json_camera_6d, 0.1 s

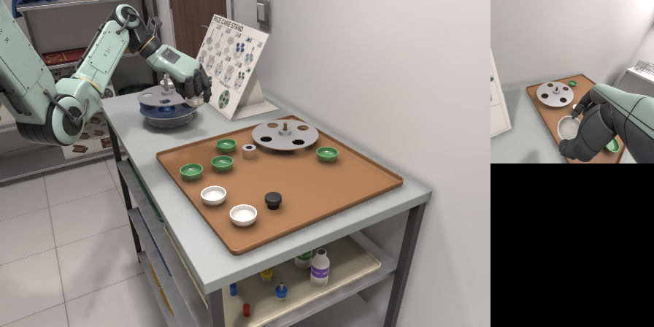R -139 -190 1115, 21 65 73, 88 21 -43, 32, tips 19 21 149, 19 90 150, 8 53 76, -13 52 67. Base. Camera 562, -3 -86 -51
{"arm": {"position": [-0.139, -0.190, 1.115], "rotation": [0.434, -0.730, 0.528, 0.877, 0.207, -0.435], "gripper": 0.032, "thumb": [0.019, 0.021, 0.149], "index": [0.019, 0.090, 0.150], "middle": [0.008, 0.053, 0.076], "ring": [-0.013, 0.052, 0.067]}, "base": [0.000, 0.000, 0.000]}

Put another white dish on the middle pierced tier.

{"arm": {"position": [-0.176, -0.220, 1.143], "rotation": [0.433, -0.729, 0.530, 0.879, 0.211, -0.428], "gripper": 0.017, "thumb": [0.020, 0.038, 0.146], "index": [0.022, 0.073, 0.147], "middle": [0.008, 0.053, 0.077], "ring": [-0.013, 0.051, 0.067]}, "base": [0.000, 0.000, 0.000]}
